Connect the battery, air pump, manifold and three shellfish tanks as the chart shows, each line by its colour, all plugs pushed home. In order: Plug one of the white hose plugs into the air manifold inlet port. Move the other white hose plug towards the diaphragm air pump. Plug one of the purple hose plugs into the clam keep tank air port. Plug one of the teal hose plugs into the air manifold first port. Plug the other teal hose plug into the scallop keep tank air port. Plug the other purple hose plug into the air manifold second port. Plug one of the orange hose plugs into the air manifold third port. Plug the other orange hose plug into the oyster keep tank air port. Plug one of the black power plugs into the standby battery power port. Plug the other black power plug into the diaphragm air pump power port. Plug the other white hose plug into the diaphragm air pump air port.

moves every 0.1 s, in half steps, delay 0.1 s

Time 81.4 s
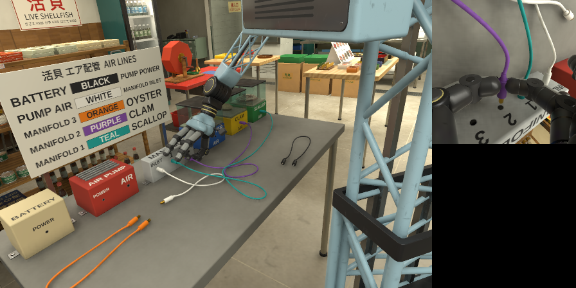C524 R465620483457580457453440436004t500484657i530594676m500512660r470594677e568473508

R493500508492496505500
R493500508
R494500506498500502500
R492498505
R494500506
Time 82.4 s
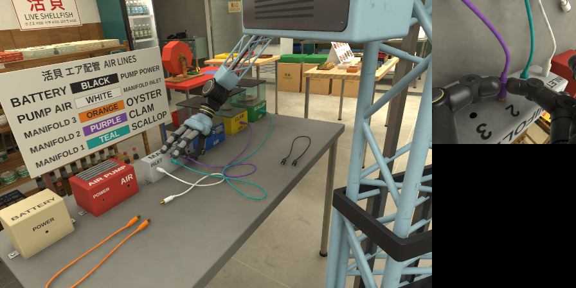C524 R461620486454576454456435438005t500484657i530594676m500512660r470594677e570480507

hold
hold
R497498508504504502500
R497496512506506504500
R495496514504504504500
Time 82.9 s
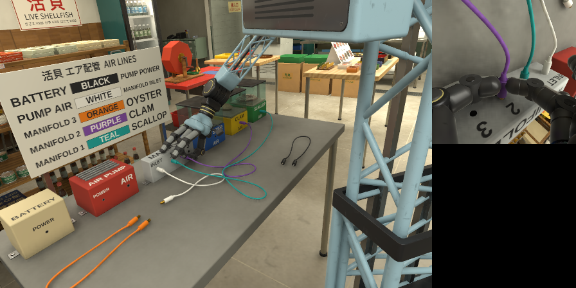C524 R461620486452576456456436438005t500484657i530594676m500512660r470594677e571480507

R491498515
R487498517
R485496519
R487496517
hold
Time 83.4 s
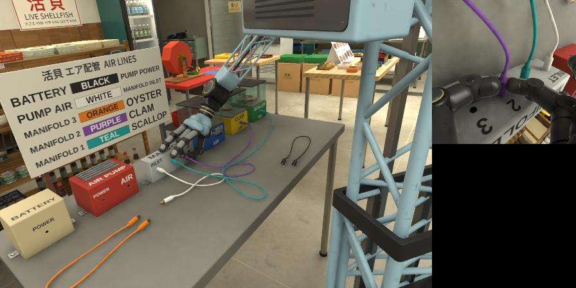C524 R459620487451576456456435438005t500484657i530594676m500512660r470594677e572481507

hold
R495498508t500511494m500482490
R500498502t500500501m500499500
Rt500499500m500500501
R500500502m500500499
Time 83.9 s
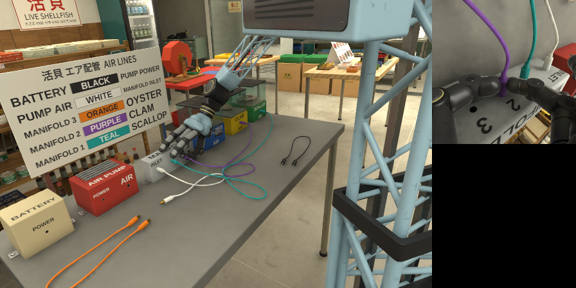C524 R460619487451576457456436438007t500483658i530594676m500513661r470594677e572481507

Rt500499499m500500499
Rt500499499i500502499m500501499r500502499
Rt500495499i500504498m500505499r500504498
Rt500493500i500517491m500508499r500516492
Rt500495500i500520489r500517491
R500500498t500499501i500517490m500503500r500516490
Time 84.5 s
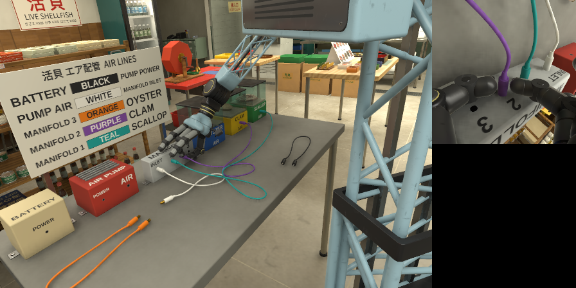C524 R460620487451576457456436438018t500478657i530604671m500519660r470603672e572481507

R512490499i500513491r500515489
R532476498i500511492m500499500r500513490
R557458488500502500500
R574442473500504500500i500505496r500505496
R556434452502512496500
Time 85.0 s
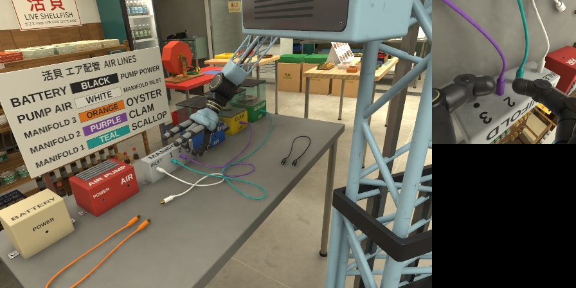C524 R468613486450576458455436438020t500478658i530623658m500521660r470623659e578475508

R515434435507522492500
R481440423507530490500
R467450422507534490500
R467460424507534488500
R467468426509536487500e365420474
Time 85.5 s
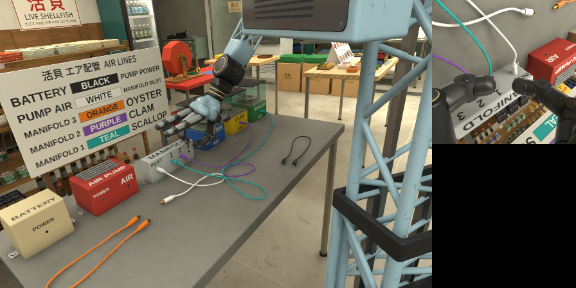C524 R468597466447582477434444450020t500478658i530625657m500520660r470625657e564443506

R461478423509540487500e372446471
R464488419507544482500e370472467
R464492419507544482500e376492465
R461498421505544480500e378506461
R462504419503546480500e371512453
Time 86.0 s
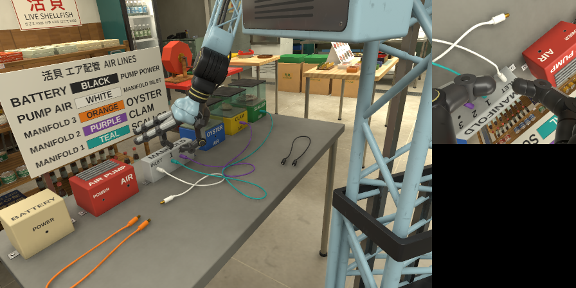C524 R459593449454589500414456474020t500478658i530625657m500520660r470625657e538436500

R458510415501548480500e362518440
R452516410501550480500e360524432
R450526406499550480500e365540424
R447538400498552478500e373558421
R445550398493550479500
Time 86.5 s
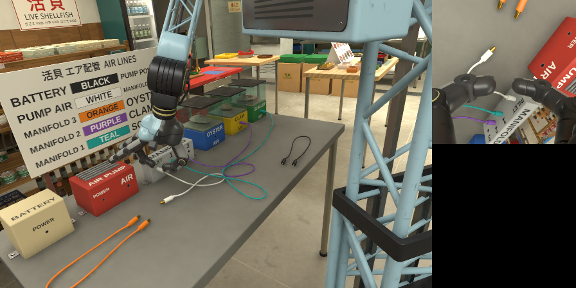C524 R448598426476595517405473516019t500478658i530625657m500520660r470625657e505442485

R447560402493546483500
R456560419493536487500
R468548440495526492500
R480532465496516496500
R491514483e492524495
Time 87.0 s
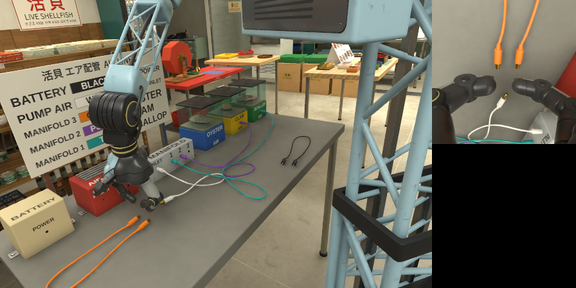C524 R437612405495598518414487549020t500478658i530625657m500520660r470625657e482461467

hold
hold
hold
R500512498
R500524498
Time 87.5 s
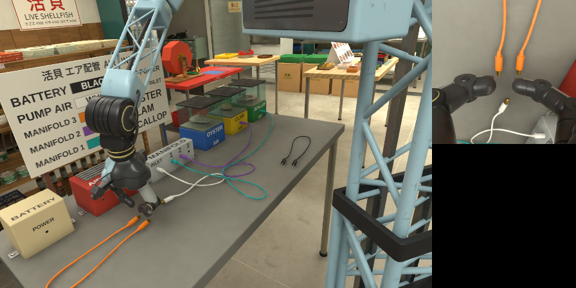C524 R437613404495598517415487550020t500478658i530625657m500520660r470625657e482464467

R498536498
R496540496500498500500
R498544496
R500544498e498538494
R500534500
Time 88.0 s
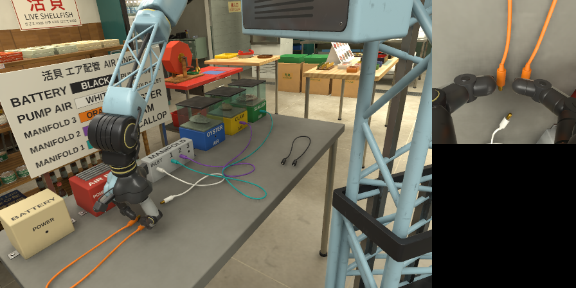C524 R437624403495598517414487550020t500478658i530625657m500520660r470625657e480471464

R502526498
R506514496
R513508493
R513506493
R510506495
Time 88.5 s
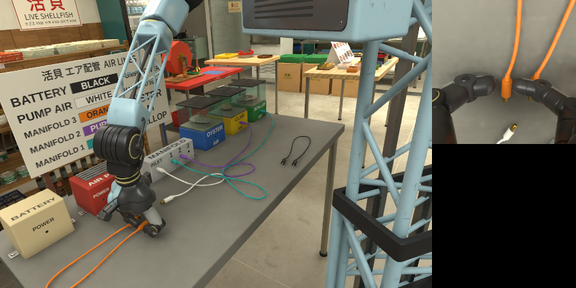C524 R438629402495598517414487550019t500478658i530625657m500520660r470625657e480476463

R506506496
hold
hold
Rt500501501m500497500
Rt500502501m500495500
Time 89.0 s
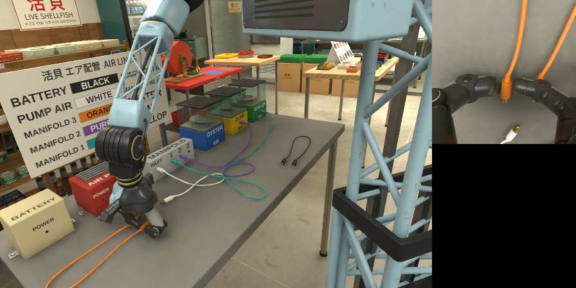C524 R439629402495598517414487550017t500480656i530625657m500520660r470625657e480477463

hold
Rt500502501m500495500
Rt500502501m500495500
Rt500502501m500500501
Rt500501499m500494497r500499501
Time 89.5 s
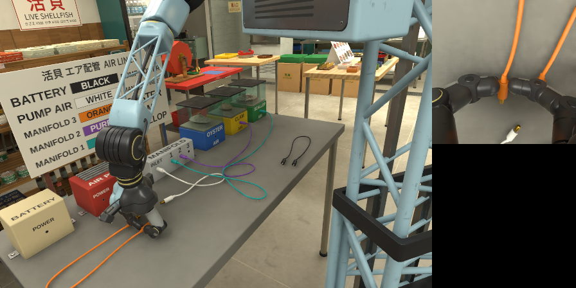C524 R439629402495598517414487550009t500483657i530625657m500515660r470625657e480477463

Rt500509495i500496503m500482489r500495504
Rt500515490i500493506m500472479r500493506
Rt500517489i500492506m500471478r500493506
Rt500519489i500492506m500471480r500492506
Ri500492506r500492506
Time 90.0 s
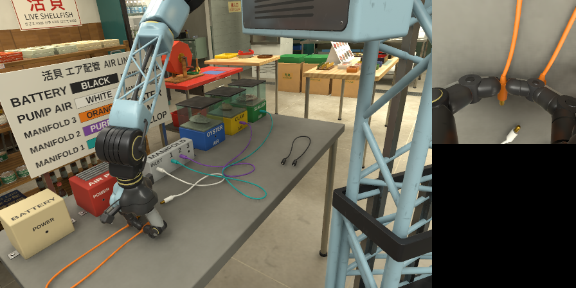C524 R439630402495598517414487550005t500484656i530616664m500512658r470617664e479477463

Ri500492505r500492506
Ri500492505m500470479r500492505
Ri500492505r500492505
R502490504500498500500i500492505r500495503
R505468508i500492505r500494503
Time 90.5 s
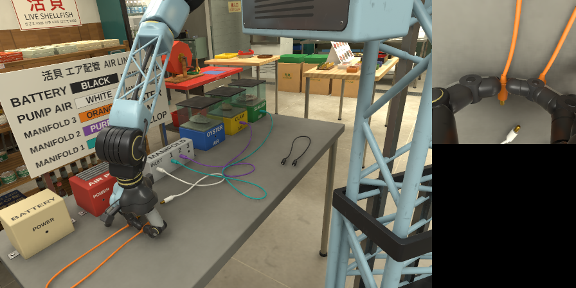C524 R439629402495598517414487550005t500484656i530605671m500512659r470605671e480477463

R525448520500492500500i500493504e520452529
R553440538500480502500e537436547
R576442554500470502500t500518488r500496502e550428558
R588448560500464500500e558428556
R592452565500462500500i500499500r500496502e564426555
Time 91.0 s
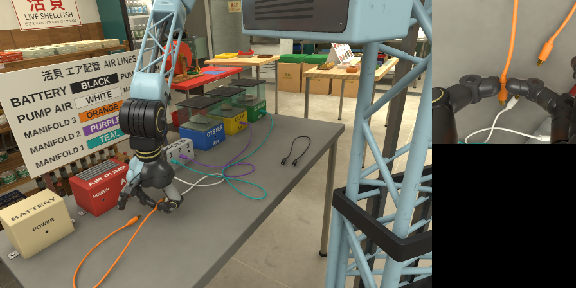C524 R451616411491598516407486534005t500484657i530598675m500512659r470599675e487464472

R591460569500462502500e572432555
R589464574500462504500e582436556
R589474580500462504500i500498501r500498500e590444554
R586478586500462504500e599444553
R582484590500462506500
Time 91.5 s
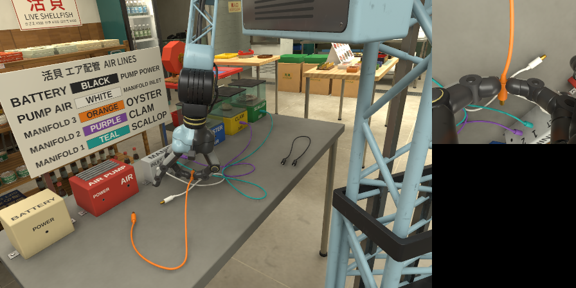C524 R475606430482598511402482499005t500484657i530596676m500512659r470595676e508446487

R580490594499462508500
R577496596497462510500e627464545
R569500601495462512500e637470542
R563506607495460512500e638474536
R540512609493456514500
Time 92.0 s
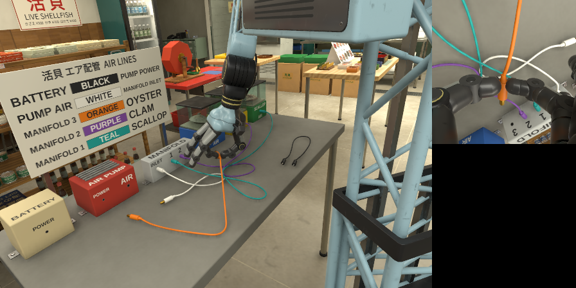C524 R494604456472596500410474464005t500484657i530595677m500512659r470595676e539435500

R508520609489452519500
R475528602485450519500
R438536586483456519500
R409542568483464517500
R406544558487474513500
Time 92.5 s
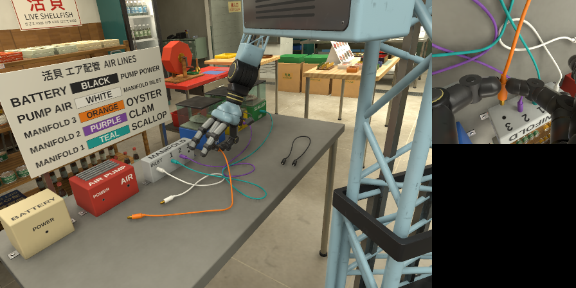C524 R490611481463589474438455435004t500484657i530595677m500512659r470595676e565442506

R418538552491484509500e470578504
R439530540e466554500
R460520525
R483510511
hold
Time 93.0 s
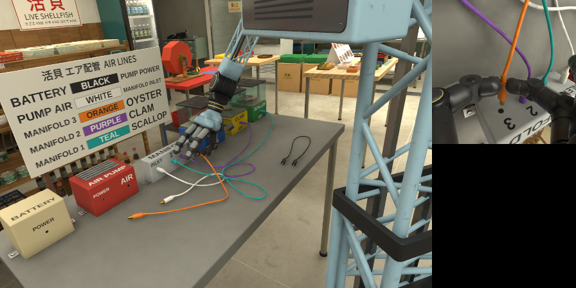C524 R473620491462585465447448432004t500484657i530595677m500512659r470595676e559460507

hold
hold
R498500500498498502500
R496500504494496502500
R493500508492496501500
